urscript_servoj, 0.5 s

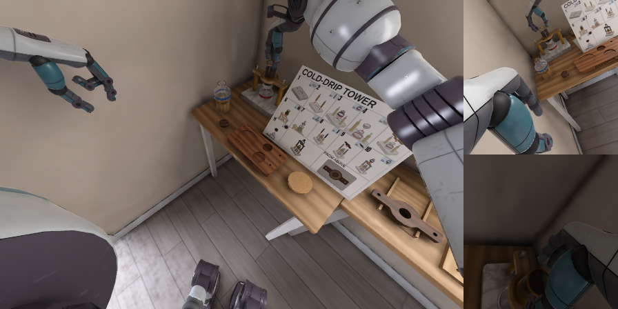R joints 112 10 -68 64 58 -70 24, 951 112 223, -1 0 -100, 90 44 -1, 69, tips 21 13 153, 30 103 155, 6 103 155. L joints -6 62 69 136 92 -88 3, 420 479 293, 0 0 -100, -94 35 0, 22, tips 21 -29 154, 22 -87 155, 9 -55 93. Torso joints 378. Base. Camera 220 25 555, 52 19 -83, 35 -94 0
servoj([1.9477, 0.1821, -1.1850, 1.1190, 1.0122, -1.2228, 0.4243]) # right
rq_move(107) # right
set_thumb([0.021, 0.013, 0.153]) # right
set_index([0.030, 0.103, 0.155]) # right
set_middle([0.006, 0.103, 0.155]) # right
servoj([-0.0981, 1.0826, 1.2087, 2.3699, 1.6071, -1.5443, 0.0450]) # left
rq_move(209) # left
set_thumb([0.021, -0.029, 0.154]) # left
set_index([0.022, -0.087, 0.155]) # left
set_middle([0.009, -0.055, 0.093]) # left
set_torso([0.378])
set_base([0.000, 0.000, 0.0000])

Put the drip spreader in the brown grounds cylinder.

servoj([1.9545, 0.2218, -1.1592, 1.1476, 1.0387, -1.2399, 0.3797]) # right
rq_move(106) # right
set_thumb([0.022, 0.013, 0.153]) # right
set_index([0.030, 0.102, 0.155]) # right
set_middle([0.006, 0.102, 0.155]) # right
servoj([-0.0980, 1.0833, 1.2087, 2.3707, 1.6070, -1.5443, 0.0462]) # left
set_thumb([0.022, -0.029, 0.154]) # left
set_index([0.023, -0.086, 0.155]) # left
set_base([0.000, 0.000, -0.0004])
